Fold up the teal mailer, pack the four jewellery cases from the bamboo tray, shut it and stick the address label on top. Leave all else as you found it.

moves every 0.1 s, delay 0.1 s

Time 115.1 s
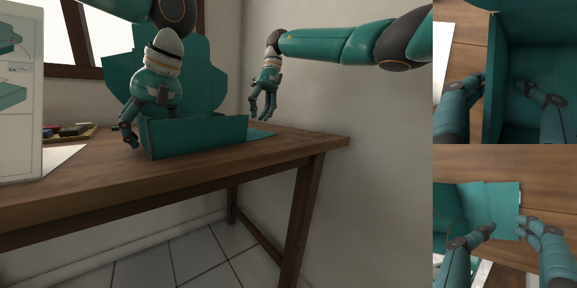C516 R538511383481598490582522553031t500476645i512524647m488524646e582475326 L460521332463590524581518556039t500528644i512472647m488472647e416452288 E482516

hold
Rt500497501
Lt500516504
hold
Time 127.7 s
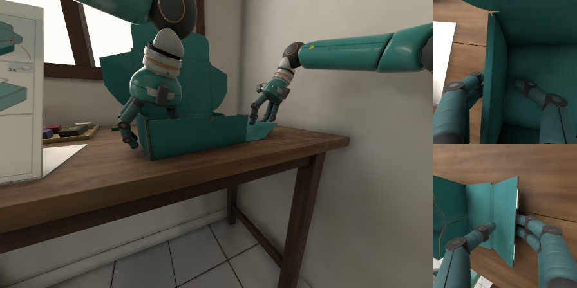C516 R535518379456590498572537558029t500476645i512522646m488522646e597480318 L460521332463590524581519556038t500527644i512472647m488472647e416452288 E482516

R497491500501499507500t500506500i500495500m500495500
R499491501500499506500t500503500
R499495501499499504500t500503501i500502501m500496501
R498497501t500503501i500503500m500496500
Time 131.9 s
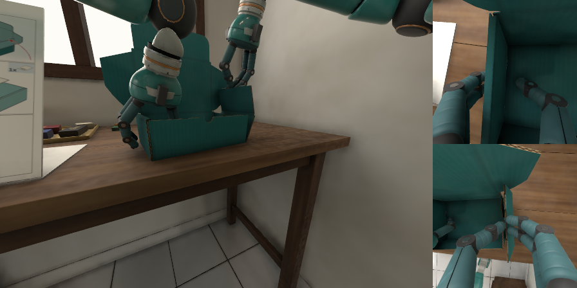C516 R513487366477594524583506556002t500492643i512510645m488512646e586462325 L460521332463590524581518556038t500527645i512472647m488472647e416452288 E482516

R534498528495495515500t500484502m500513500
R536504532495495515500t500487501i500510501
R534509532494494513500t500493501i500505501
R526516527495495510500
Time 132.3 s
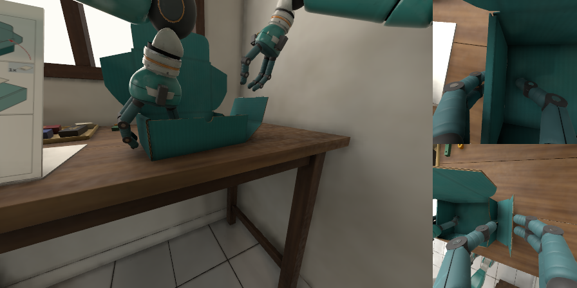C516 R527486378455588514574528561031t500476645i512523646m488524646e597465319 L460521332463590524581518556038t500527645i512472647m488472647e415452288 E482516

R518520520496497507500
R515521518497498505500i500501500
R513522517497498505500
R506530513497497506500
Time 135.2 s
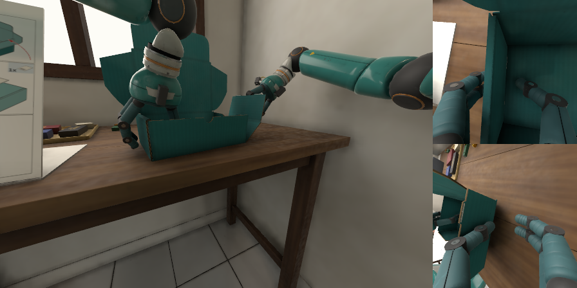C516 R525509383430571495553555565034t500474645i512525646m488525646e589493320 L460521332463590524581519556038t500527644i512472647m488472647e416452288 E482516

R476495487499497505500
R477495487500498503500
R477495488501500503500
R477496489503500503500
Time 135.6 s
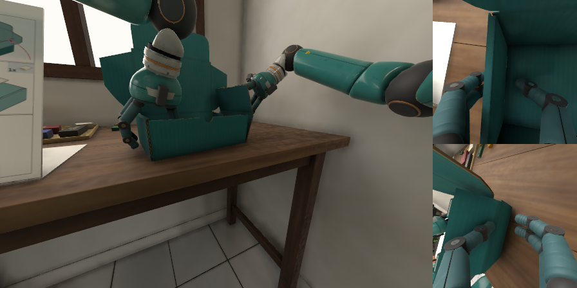C516 R515506377426567493547559566034t500474645i512525646m488525646e588496320 L460521332463590524581519556038t500527644i512472647m488472647e416452288 E482516

R479498490504500502500
R481500491505501502500t500498500
R486501493507503501500t500497501
R490503496509504500500
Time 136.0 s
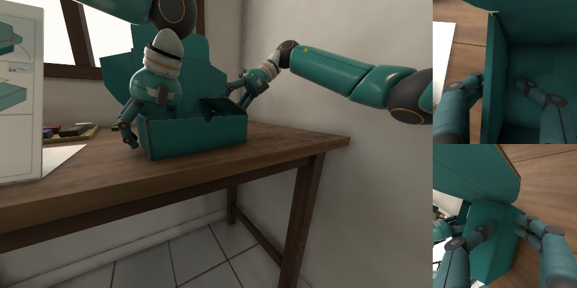C516 R506505373424565499546556569033t500475645i512525646m488525646e588499318 L460521332463590524581519556038t500527644i512472647m488472647e416452288 E482516

R493504498510504499500t500497501
R495505499511506498500
R497505500511507496500
R497506500511508494500e508503495
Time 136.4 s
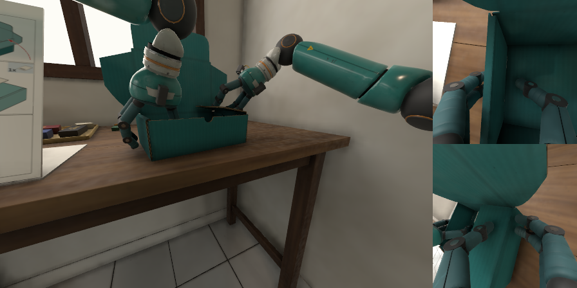C516 R503505371426565515552543573036t500472646i512525646m488525646e592502315 L460521332463590524581519556038t500527644i512472647m488472647e416452288 E482516

R498507499511510493500
R498509498510511493500
R499510498510511492500t500504499i500498500m500498500
R500512498510512491500t500509498i500495499m500495499
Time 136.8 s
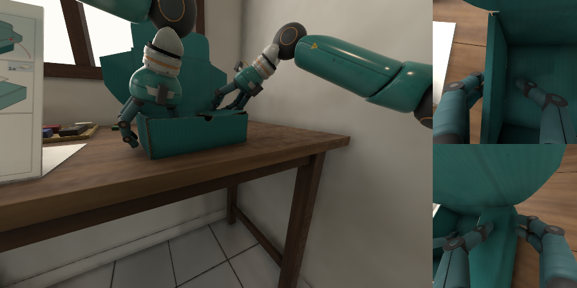C516 R503507371436568535566526571037t500472646i512525646m488525646e595501314 L460520332463590524581518556038t500527644i512472647m488472647e415452288 E482516

R501513498509512491500t500510497i500493498m500493498
R501513499507512491500t500503499i500498499m500498499
R501513500506511491500t500497501i500502501m500503501
R501512500505510492500t500495503i500504502m500504502
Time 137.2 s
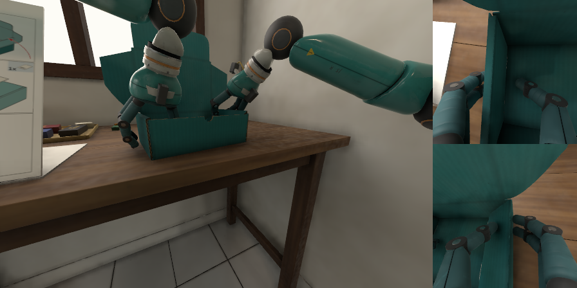C516 R503511370452569554579508560025t500478644i512521645m488521645e595502314 L460520332463590524581519556038t500527644i512472647m488472647e415452288 E482516

R501508501503506495500
Lt500518504
hold
Rt500501500i500500499m500499500
R502504503
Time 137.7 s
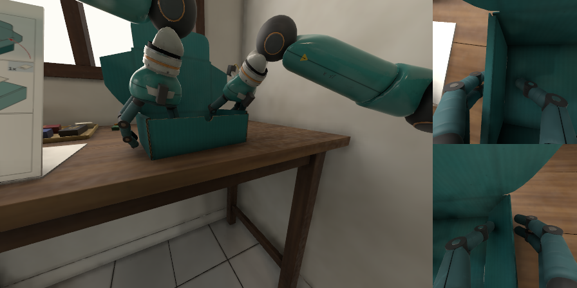C516 R503513369459569560584502555034t500473646i512524647m488524647e592502315 L460520332463590524581518556038t500527644i512472647m488472647e415452288 E482516

R504508506t500502500
R505513509
R505515508501501500500t500503500i500500501
R504513505t500503499i500497501m500495500
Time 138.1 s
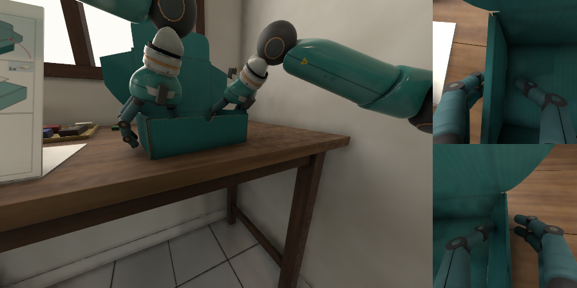C516 R504515371459569560584502555034t500473647i512524646m488523647e593503314 L460520332463590524581518556038t500527645i512472647m488472647e416452288 E482516

R503510504i500496501m500494500
Ri500495500m500494500
Rt500503499i500494500m500494500
R502504503i500494500m500494500
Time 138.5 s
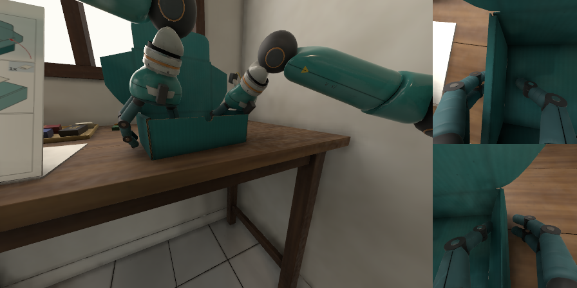C516 R505517371459568561584502555031t500471646i512520647m488518647e594504313 L460520332463590524581518556038t500527645i512472647m488472647e416452288 E482516

R502503503t500502499i500494500m500494500
R502502503499500498500i500494499m500494499 Lt500518503
R502501503t500502499i500494499m500494499
R502501503499501499500t500502500i500494500m500495500
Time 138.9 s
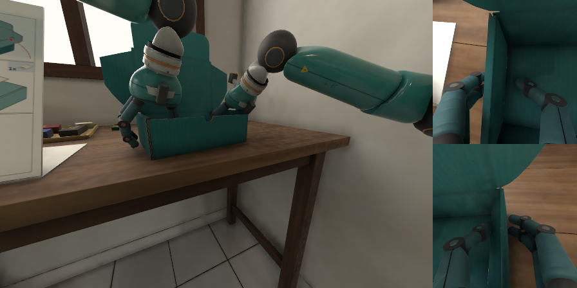C516 R505517371459569560584502555026t500470646i512514647m488512647e594504313 L460520332463590524581518556038t500527645i512472647m488472647e416452288 E482516

Rt500502499m500499500
Rt500502499i500495500m500501499
R501504503501500500500i500499499m500498499
R501506502t500516496i500491496m500489496
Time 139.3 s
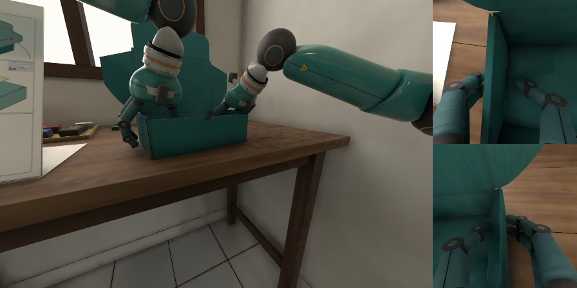C516 R505517371460569560584502554024t500468646i512508647m488510647e594504313 L460520332463590524581518556038t500527645i512472647m488472647e416452288 E482516

R501505502501500500500t500529490i500483491m500480491
Rt500536485i500477487m500475487
hold
Ri500479488m500477487
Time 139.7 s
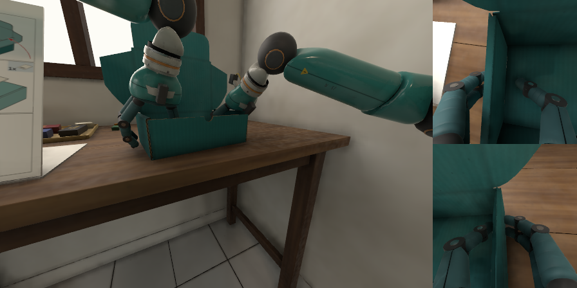C516 R505518372460568561584501554013t500475645i512504645m488505645e594505313 L460520332463590524581518556038t500527645i512472647m488472647e415452288 E482516

Ri500480489m500478488
hold
hold
hold
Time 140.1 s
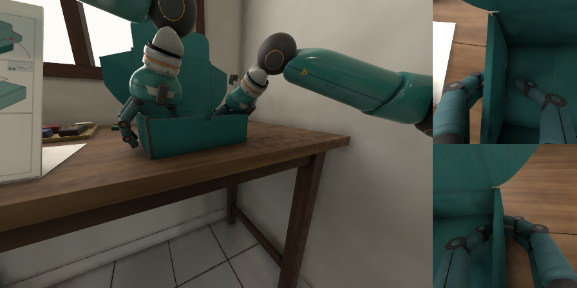C516 R505518372460568562584500554010t500476644i512503644m488503644e594504313 L460520332463590524581518556038t500527644i512472647m488472647e415452288 E482516

R499501499498498502500
R500500500496495504500
R500499500495494505500 Lt500519503
R499498500496494505500
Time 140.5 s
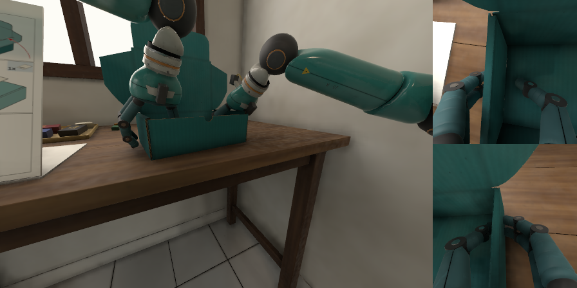C516 R506518372457569559582503557010t500476644i512503644m488503644e596504312 L460520332463590524581518556038t500527644i512472647m488472647e415452288 E482516

R499498499497495504500i500482490
hold
R498499499501501499500
R497500499503505497500
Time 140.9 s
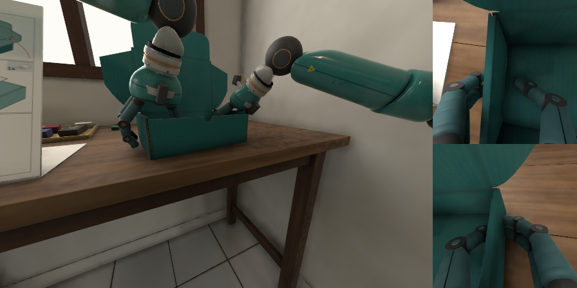C516 R506518372451569553579509561009t500476644i512502644m488503644e598503311 L460520332463590524581518556038t500526644i512472647m488472647e415452288 E482516

R497500498504506496500
R497501499504506496500
hold
R498501499500501500500
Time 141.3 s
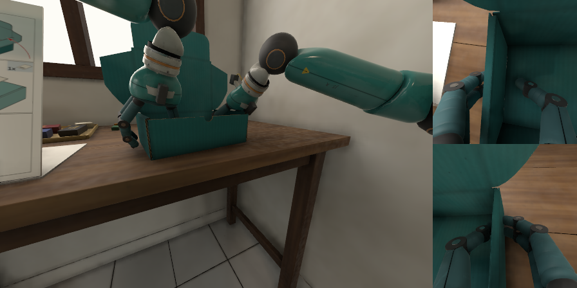C516 R506518372460568561584500554008t500478644i512502644m488503644e595504313 L460520332463590524581519556038t500527644i512472647m488472647e415452288 E482516

Lt500519503
R498501500
hold
R498501500498496503500
R499500500496493506500
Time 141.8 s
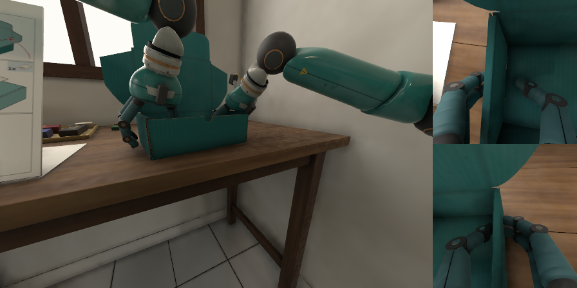C516 R506518372461568562584500554008t500478644i512503644m488503644e594504313 L460520332463590524581519556038t500527644i512472647m488472647e415452288 E482516

R499499500494491507500m500478487
R499498500494490507500
R499497500495492507500
R498496499497495505500
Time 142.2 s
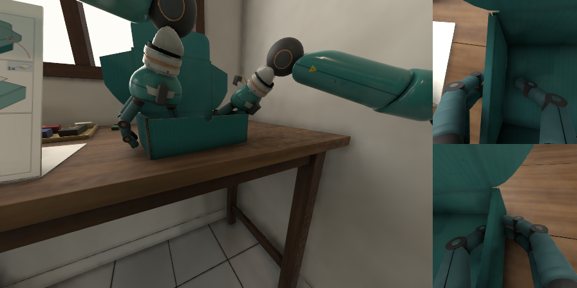C516 R506518372448569551577511563008t500478644i512502644m488502644e598503311 L460520332463590524581519556038t500527644i512472647m488472647e415452288 E482516

R497497498500500500500i500483492m500479488 Lt500520504
R497499498503505496500
R496500498504507495500
R496500498505507495500
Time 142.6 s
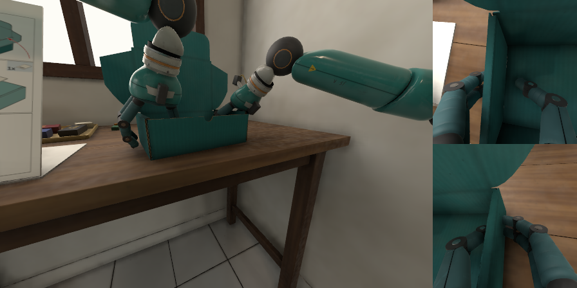C516 R506518372452569554579508560007t500478644i512502644m488502644e598503311 L460520332463590524581519556038t500527644i512472647m488472647e415452288 E482516

R497501499504506496500
R497501499503505497500
Lt500520503
hold
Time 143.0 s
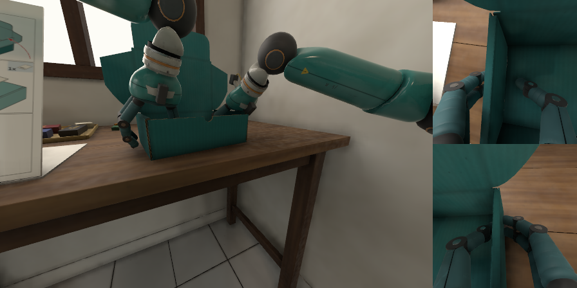C516 R506518372461568562585500553007t500479643i512502645m488503644e595503313 L460520332463590524581519556038t500527645i512472647m488472647e415452288 E482516

Rt500526488i500482490m500477487
hold
Rt500520492i500486493m500483491
Rt500507498i500495498m500494497
Rt500499500i500501500m500501500
Rt500498500i500502500m500502500
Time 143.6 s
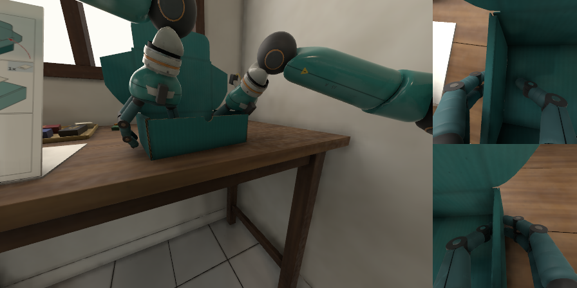C516 R506518372461568562585500553008t500478644i512503645m488504645e595504313 L460520332463590524581519556038t500527644i512472647m488472647e415452288 E482516

hold
Lt500519503
R498502502499500499500t500502499i500498499m500498499
R497504502494500497500
